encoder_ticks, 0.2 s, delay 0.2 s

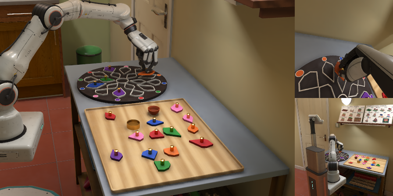R joints -44 39 65 -62 83 62, 663 410 82, 0 0 -100, 86 -50 0, 4, tips 22 51 177, 34 77 178, 9 75 179, -14 60 80, -31 59 73. Torso joints 359. Base. Camera 508 -1400 789, 8 90 -43, 100 -8 2
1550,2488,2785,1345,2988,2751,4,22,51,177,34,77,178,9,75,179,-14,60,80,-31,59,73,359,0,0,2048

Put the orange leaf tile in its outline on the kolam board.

1529,2598,2629,1317,3076,2746,0,20,58,175,33,74,177,9,70,176,-14,61,79,-30,59,73,360,0,0,2048
